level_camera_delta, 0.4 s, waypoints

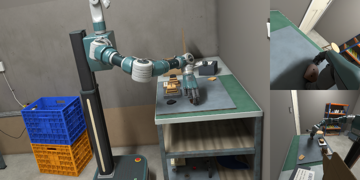R 241 583 1298, 0 100 0, -2 0 -100, 64, tips 15 7 125, 24 85 126, 6 86 125, -10 40 66, -21 40 60. Camera 1458, -5 35 94, 99 15 0

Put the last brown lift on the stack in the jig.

R499502500500500500472t500506500i499492500m500491499r500500500l500500500
